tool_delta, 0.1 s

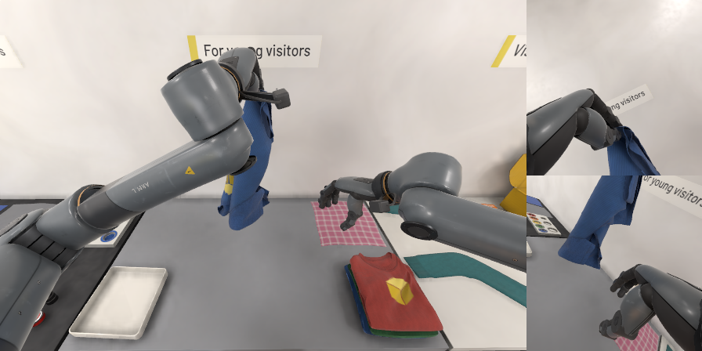R 177 376 372, -17 98 6, -42 -13 90, 55, tips 17 11 123, 27 83 125, 6 83 125, -16 83 121. L -14 108 464, 24 62 74, 6 75 -65, 0, tips 14 -39 123, 24 -51 125, 6 -53 125, -13 -48 121. Base. Head 0 35. Camera 1466, 0 58 82, 100 0 0

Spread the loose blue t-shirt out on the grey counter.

R507503503492507510499t500500500i500499500m500499500r500499500 L500496502501495496500t508465482i498522489m500511495r499499500 B500500500 E500500
